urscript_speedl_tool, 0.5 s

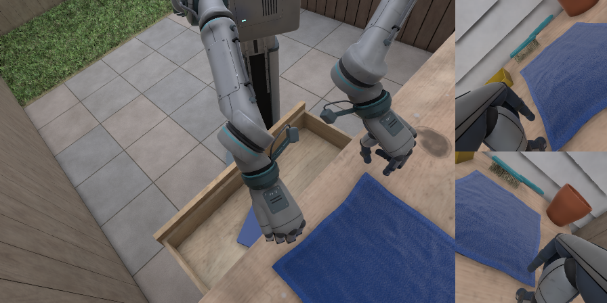R 23 554 182, -1 100 0, 43 1 -90, 12, tips 15 26 122, 15 70 123, 6 36 87, -9 32 78, -19 33 70. L 233 557 306, 1 100 -1, -64 1 77, 13, tips 15 -25 122, 15 -69 123, 6 -36 87, -8 -31 78, -19 -32 71. Camera 799, -14 82 56, 99 17 0

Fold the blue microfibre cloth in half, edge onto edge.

speedl(in_tool([0.000, 0.000, 0.000, 0.00, 0.00, 0.00]), a=5) # right
rq_move(221) # right
set_thumb([0.000, 0.000, 0.000]) # right
set_index([0.000, 0.000, 0.000]) # right
set_middle([0.000, 0.000, 0.000]) # right
set_ring([0.000, 0.000, 0.000]) # right
set_little([0.000, 0.000, 0.000]) # right
speedl(in_tool([0.007, -0.022, 0.100, 0.00, 0.00, 0.08]), a=5) # left
rq_move(220) # left
set_thumb([0.000, 0.000, 0.000]) # left
set_index([0.000, 0.000, 0.000]) # left
set_middle([0.000, 0.000, 0.000]) # left
set_ring([0.000, 0.000, 0.000]) # left
set_little([0.000, 0.000, 0.000]) # left
